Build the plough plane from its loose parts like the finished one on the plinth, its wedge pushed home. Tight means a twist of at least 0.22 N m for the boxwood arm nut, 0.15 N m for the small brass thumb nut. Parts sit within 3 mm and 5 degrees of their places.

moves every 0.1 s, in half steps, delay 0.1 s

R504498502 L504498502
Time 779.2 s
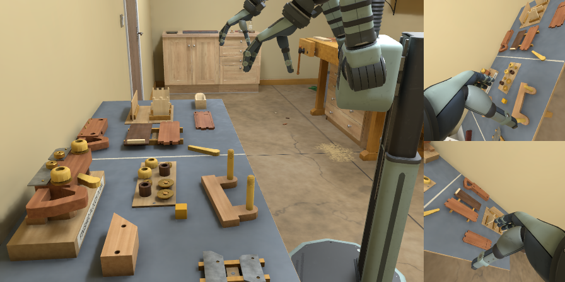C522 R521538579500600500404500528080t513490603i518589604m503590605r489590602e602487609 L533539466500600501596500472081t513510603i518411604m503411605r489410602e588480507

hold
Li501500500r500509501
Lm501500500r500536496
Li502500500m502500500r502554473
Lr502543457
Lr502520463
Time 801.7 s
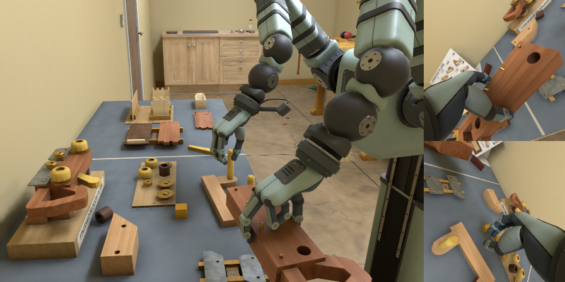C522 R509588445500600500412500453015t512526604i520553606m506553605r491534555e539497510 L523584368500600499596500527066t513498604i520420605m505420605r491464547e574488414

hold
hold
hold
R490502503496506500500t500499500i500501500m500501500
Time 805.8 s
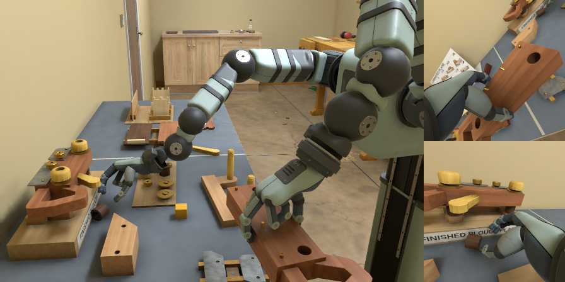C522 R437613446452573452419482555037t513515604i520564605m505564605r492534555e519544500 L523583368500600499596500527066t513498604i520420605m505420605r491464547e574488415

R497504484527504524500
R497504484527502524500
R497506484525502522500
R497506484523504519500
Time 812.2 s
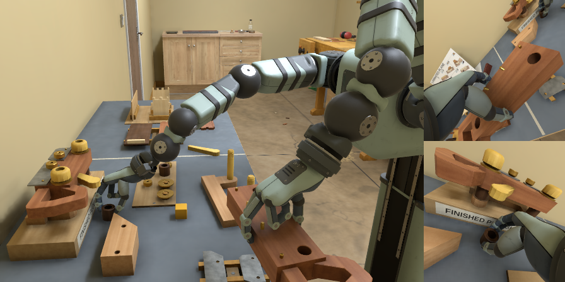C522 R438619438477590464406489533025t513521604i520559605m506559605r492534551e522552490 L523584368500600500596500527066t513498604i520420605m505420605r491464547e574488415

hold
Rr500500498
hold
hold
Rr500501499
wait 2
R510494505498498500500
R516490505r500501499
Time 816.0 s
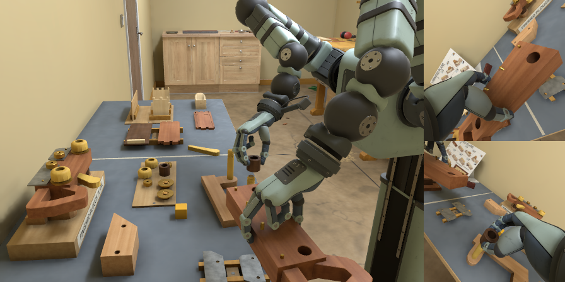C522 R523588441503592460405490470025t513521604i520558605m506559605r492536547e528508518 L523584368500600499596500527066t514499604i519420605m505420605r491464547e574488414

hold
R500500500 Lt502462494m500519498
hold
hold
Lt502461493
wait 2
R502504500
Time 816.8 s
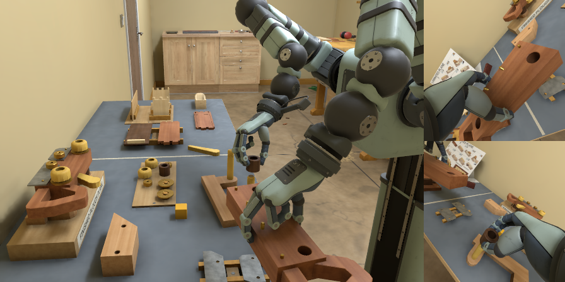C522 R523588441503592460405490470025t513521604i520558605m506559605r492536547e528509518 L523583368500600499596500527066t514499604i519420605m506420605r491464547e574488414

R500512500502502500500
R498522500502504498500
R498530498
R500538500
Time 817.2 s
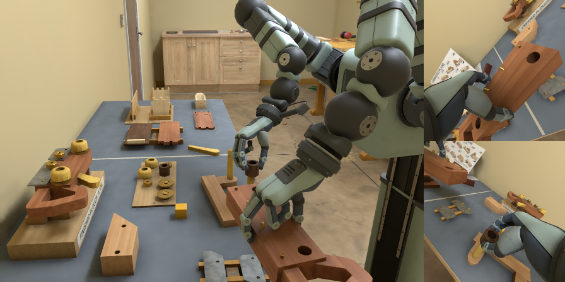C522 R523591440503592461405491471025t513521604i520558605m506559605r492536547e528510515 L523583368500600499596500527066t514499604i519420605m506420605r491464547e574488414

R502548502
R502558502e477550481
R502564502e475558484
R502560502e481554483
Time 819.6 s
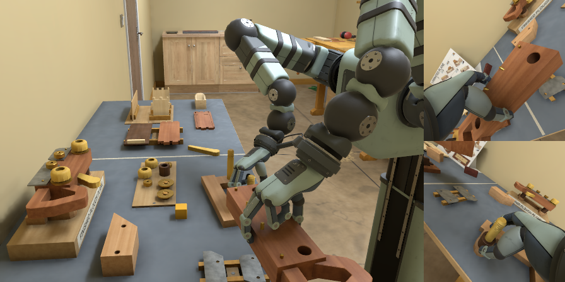C522 R522609440503592461405491471041t513512605i520566605m505566605r492534555e521525510 L523584368500600499596500527066t513498604i520420605m505420605r491464547e574488414

R500426506500498500500t500496500 Lt501467496i499517501
R489432513502496502500e515464553 Lm499516498
R474446526506492502500m500502500 Lt502462494i499520501m499519498
R455464541510486503500 Lt502459492i499522500m499521497
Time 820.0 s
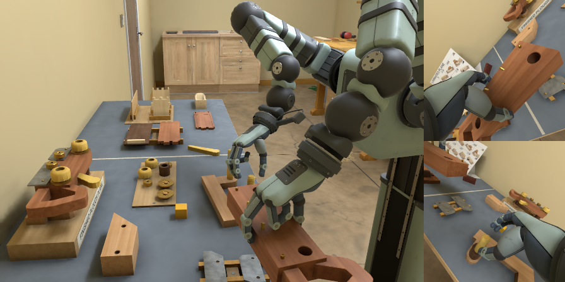C522 R521595442504593462405491469048t513509605i520570605m505570605r492534555e525514516 L523584368500600500596500527066t513499604i520420605m505420605r491464547e574488414

R436480554512480503500 Lt503458492
R426494565514478503500
R424502569516476503500
R426506567516474505500 Lt502458492
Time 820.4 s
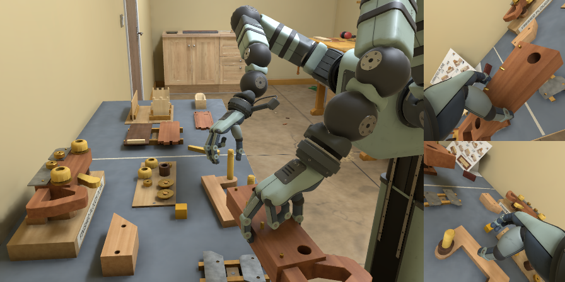C522 R506591454507596472411493455049t513508605i520570605m505571605r492534555e526518539 L523583368500600499596500527066t513499604i520420605m505421605r491464547e574488414

R424510567514474507500
R424514567513476509500e509532547
R424518567515476509500e506528534
R426522567515476509500
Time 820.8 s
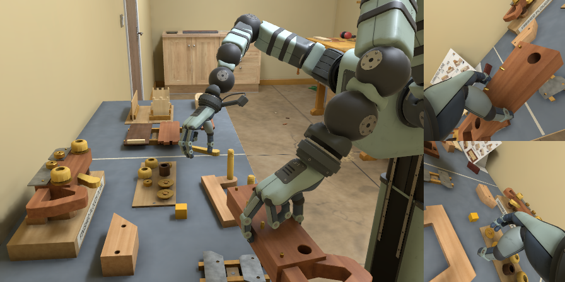C522 R490594469507598483421495439049t513508605i520570605m505571605r492534555e529524553 L523583368500600499596500527066t513499604i520420605m505421605r491464547e574488415

R424520565513476509500
R428520564513476509500
R432520562513478509500
R443520551511482509500
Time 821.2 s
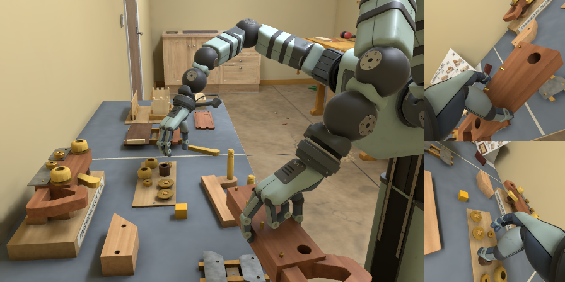C522 R473599484503600495434498425049t513508605i520570605m505571605r492534555e530528556 L523583369500600499596500527066t513499604i520420605m505421605r491464547e574488414

R460520538508486506500
R477516521504492502500
R491510509
R500504502502500502500
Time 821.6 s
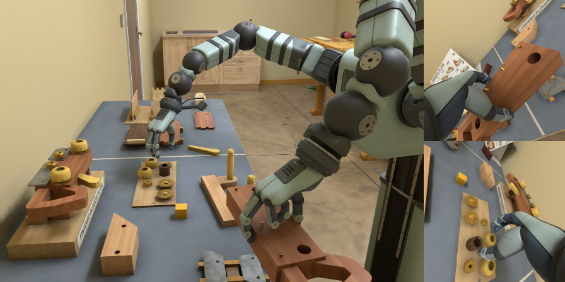C522 R465604491501600499440500420049t513508605i520570605m505571605r492534555e528530554 L523583369500600499596500527066t513499604i520420605m505421605r491464547e574488414

hold
hold
hold
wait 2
R504498498
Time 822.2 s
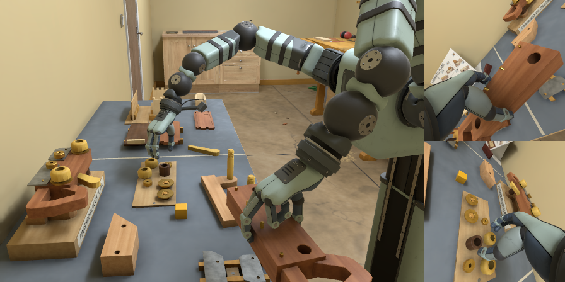C522 R465604491500600500440500420049t513508605i520570605m505571605r492534555e528530554 L523583369500600499596500527066t513499604i520420605m505421605r491464547e574488415

hold
hold
hold
R504506500
R504518502500502500500
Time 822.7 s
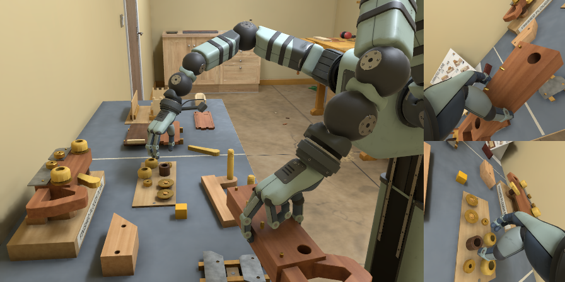C522 R465604491500600500440500420049t513508605i520570605m505571605r492534555e528530554 L523583369500600499596500527066t513499604i520420605m505421605r491464547e574488414

R504532504
R504540506498502500500
R504540504
R504536502t500502500i500498500m500498500
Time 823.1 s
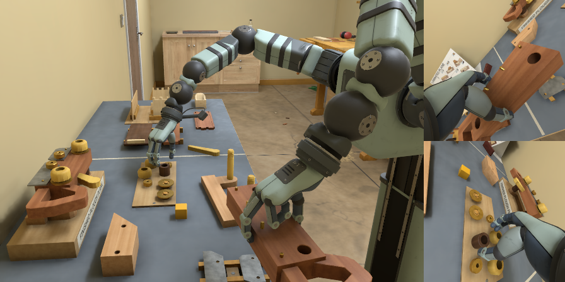C522 R465612492500600500439500421049t513508605i520570605m505571605r492534555e527533554 L523583368500600499596500527066t513499604i520420605m505421605r491464547e574488414

R504524500t500505500i500495500m500495500
R502512500t500509500i500492500m500492500
R502506500t500511500i500490500m500490500
R504502500500498500500t500511500i500489500m500489500e496512498
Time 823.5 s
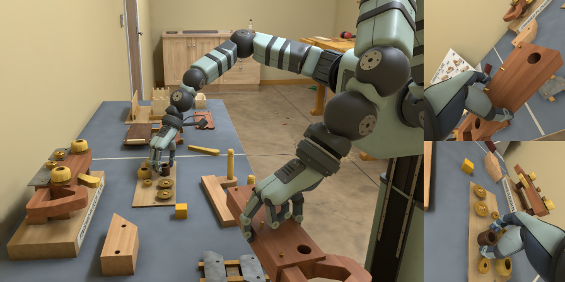C522 R465616492500600499439500421040t513513605i520565605m505566605r492534555e526536554 L523583369500600499596500527066t513499604i520420605m505421605r491464547e574488414

Rt500502500i500497500m500497500
Rt500505499i500498499m500498499r500500499
R502498500500498500500t501512497i500496499m500496498r500500497
Rt501517495i499493498m499493497
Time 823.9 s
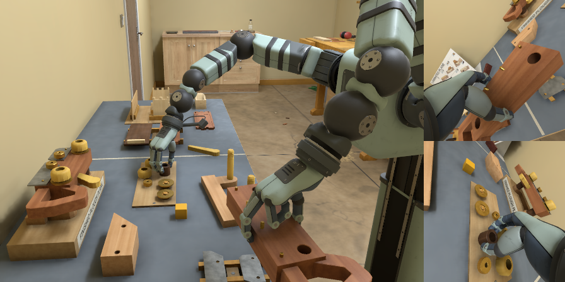C522 R466617492500600499440500420027t513519605i520558605m506560605r492534555e526537554 L523583369500600499596500527066t513499604i520420605m505421605r491464547e574488415

Rt501515496
Rt501515496i499491498m500491498r500500498
Rr500500498
Rt501515496r500500498
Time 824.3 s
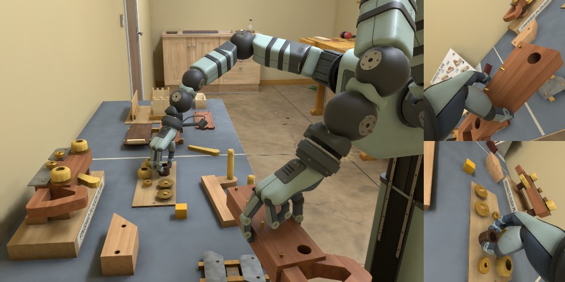C522 R465617492500600499441500419024t513521604i520558605m505559605r492534552e526537554 L523583369500600499596500527066t513499604i520420605m505421605r491464547e574488415

R502496500r500500498
R502490500
R504480500m499491497r500500498
R508464501
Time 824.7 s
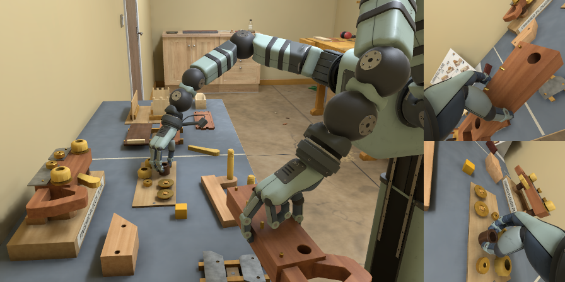C522 R465616492500600499441500419024t513521604i520557605m506559605r492534550e526536554 L523583369500600499596500527066t513499604i520420605m505421605r491464547e574488415

R514448499
R531442492r500501499
R549442487
R567448484
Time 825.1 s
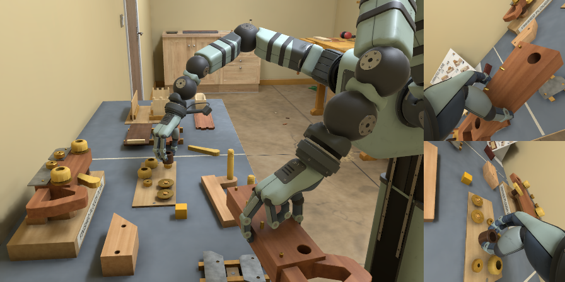C522 R470605491500600499441500419024t513521604i520557605m505559605r492535548e529531557 L523583369500600499596500527066t513499604i520420605m505421605r491464547e574488415

R583454481
R592456478r500501499
R592456476e523480517
R592458476e519482513
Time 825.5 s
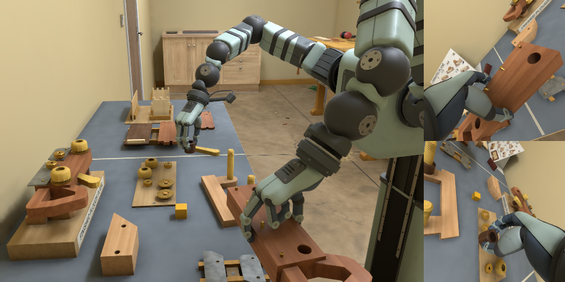C522 R487595486500600499441499420024t513521604i520557605m505559605r492536547e535525562 L523583369500600499596500527066t513499604i520420605m505421605r491464547e574488414

R592462478
R587468479
R579476481
R559488484
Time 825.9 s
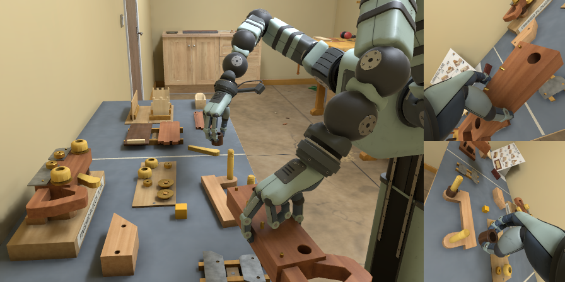C522 R506588481500600499441499420024t513521604i520557605m505559605r492536547e540521565 L523583369500600499596500527066t513499604i520420605m505421605r491464547e574488414

R541498489
R520502495
R508504499
hold
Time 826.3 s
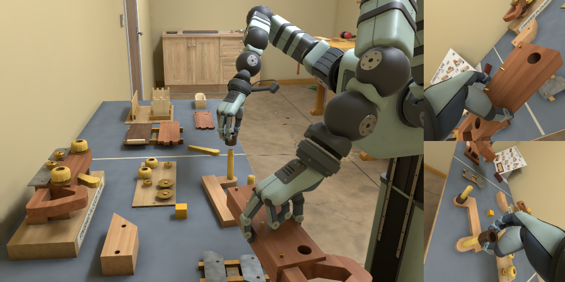C522 R513587479500600499441499420024t513521604i520557605m505559605r492536547e540518564 L523583368500600499596500527066t513499604i520420605m505421605r491464547e574488414

hold
hold
R502504500
R502510498502500500500
R500518496
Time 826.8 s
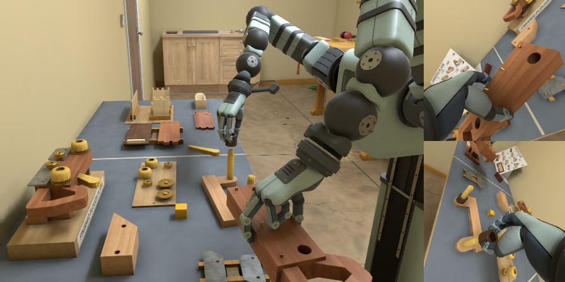C522 R513588479500600499441500419024t513521604i520557605m505559605r492536547e540518564 L523583368500600499596500527066t513499604i520420605m505421605r491464547e574488414

R500526496
R500530498500500502500
R502534500
R502542500
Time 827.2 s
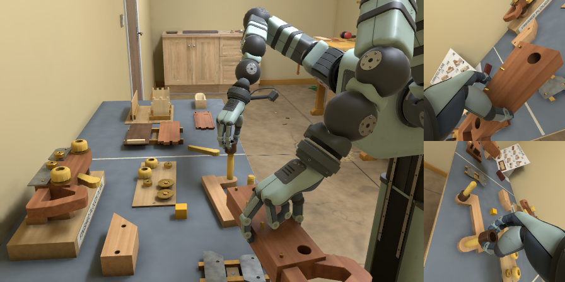C522 R513594478500600500441500419024t513521604i520557605m505559605r492536547e538520562 L523583368500600499596500527066t513499604i520420605m505421605r491464547e574488414

R502550500
R502556500e478538495
R502558500e478542495
R502552500
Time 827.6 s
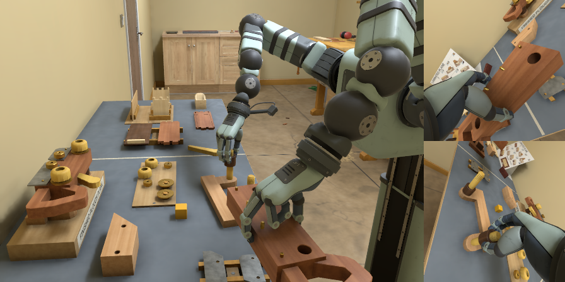C522 R513604478500600501441500419024t513521604i520557605m505559605r492536547e534525560 L523583368500600499596500527066t513499604i520420605m505421605r491464547e574488414

R502542500
R502526500
R502514500t500512497i499494499m500493498
Rt500504499i500498499m500498499
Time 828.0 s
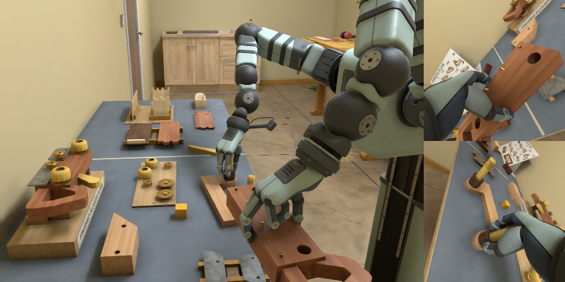C522 R512614478499600500441500419024t513521604i520557605m505558605r492536547e531531560 L523583369500600499596500527066t513499604i520420605m505421605r491464547e574488414

R504506502t501500500i500501500m500501500
Rt501500500
Rt500499500i500501500m500501500
R504502502500498500500i500502500m500502500 Lt502459492i499521500m500520497
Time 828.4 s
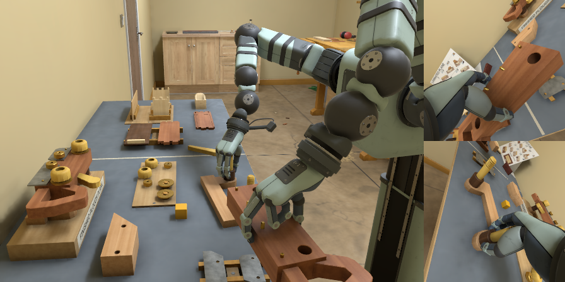C522 R512614478499600500441500419027t513519604i520558605m505560605r492536547e531532559 L523583368500600499596500527066t513499604i520420605m505421605r491464547e574488414

Rt500498500i500504500m500504500
R504500502t499494500i500507500m500506500r500499502
Rt499493500i500506500m500505500r500498505
Rt500495500i500504500r500498506 Lt502460493i498520500
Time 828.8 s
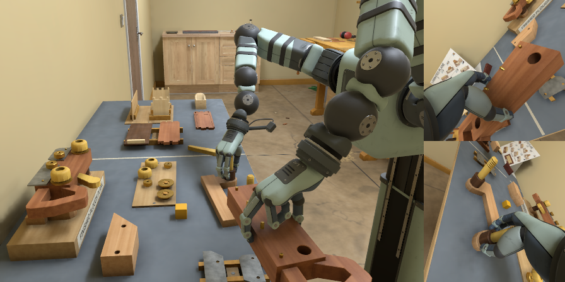C522 R513614478500600501441500419034t513516604i520562605m505563605r492536547e531532560 L523583368500600499596500527066t513499604i520420605m506420605r491464547e574488414

Rt500499500i500502500r500499505 Lt502462494i498519500m499519497
Rr500500504 Lt502463495i499518501m499518498
Lt502461493i499520500m500519497
Lt502460493
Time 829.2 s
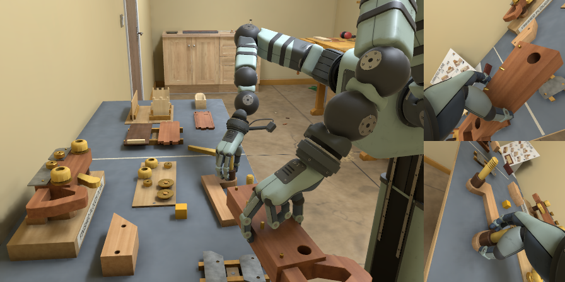C522 R513615478499600500441500419042t513512604i520566605m505566605r492534554e531532560 L523583368500600499596500527066t513499604i520420605m505420605r491464547e574488414

Lt502459492i499521500m500520497
L502498500e515492481
Lt502461493i499519500m499519497e537480456
Lt502463495i499518501m499518498e550478443
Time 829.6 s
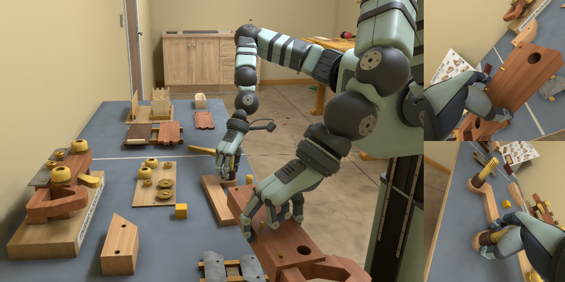C522 R512615478500600500441500419042t513512605i520566605m505566605r492534555e531532560 L523584369500600499596500527066t513499604i520420605m506420605r491464547e575487413

L504498500t502464495e550484439
L504498500t502463494e550490435
L502498500500500500500t503459492i498521500m499520497e548496433
Lt503458492m499521497e546504431
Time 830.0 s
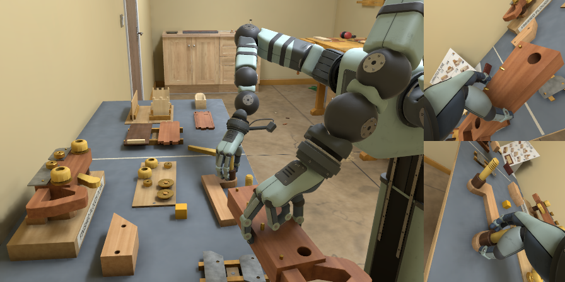C522 R513615478499600500441500419042t513512605i520566605m505566605r492534555e531532560 L523584368500600499596500527066t513499604i520420605m506420605r491464547e586483400

Lt503459492m499520497e542510431
Lt503461493i499520500m500519497e540516430
L504498502t502463494i499519500e536524430
Lt502464495i499518501m500518498e532532432
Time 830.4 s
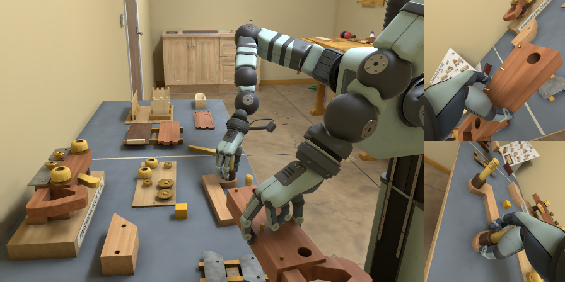C522 R513615478499600500441500419042t513512605i520566605m505566605r492534555e531532560 L523583368500600499596500527066t513499604i520420605m505420605r491464547e596485385

L502498502t502465495i499517501m499517498e528538434
L502498502500500498500t502462494i499519501m499518498e524544433
Lt502460493i499521500m499520497e520548437
L502498502t502459492e516552441
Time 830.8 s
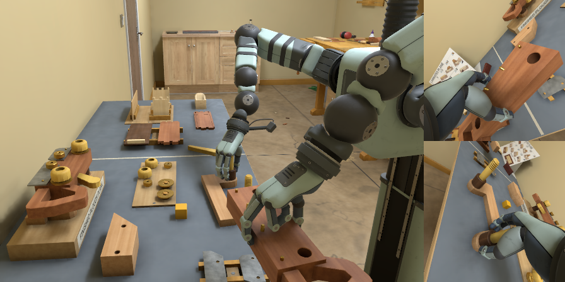C522 R513615478499600500441500419042t513512605i520566605m505566605r492534555e531532560 L523584368500600499596500526066t513499604i520420605m505420605r491464547e604493370

Le511554445
L502498504t502460493i499520500e507556450
Lt502462494i499519501m500519498e503558456
L502498502500500500500t502464495i499518501m500518498e501558460
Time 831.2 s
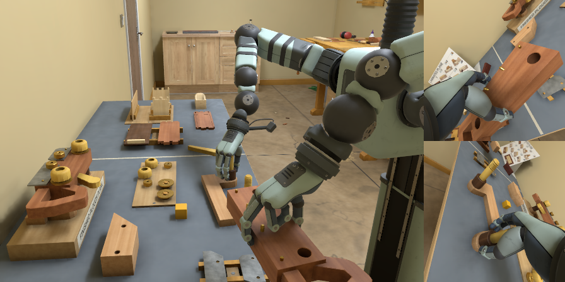C522 R513615478499600500441500419042t513512605i520566605m505566605r492534555e531532560 L523583368500600499596500527066t513499604i520420605m505420605r491464547e607504357

Lt502461493i499519500m500519497e496554466
L502494502t502459492i499521500m500520497e495540478
L504486504t502458492m500521497e496516494
R502494502 L501476512t502460493m499520497
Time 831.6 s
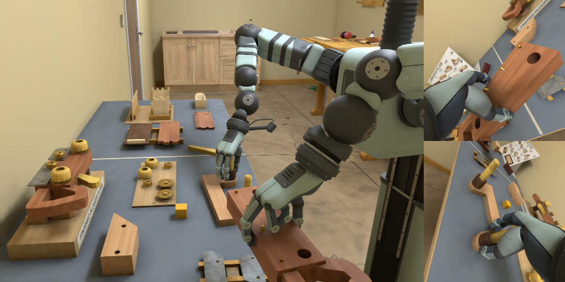C522 R513615478499600500441500419042t513512605i520566605m505566605r492534555e531532560 L523583368500600499596500527066t513499604i520420605m505420605r491464547e607516350

R504486502 L496470528t502462494i499519501m499519498
R504474502 L493476546
R502458504 L490486565t502460493i499520500m500520497e454466529
R500444504 L485494581498500500500t503459492i499521500e440462536
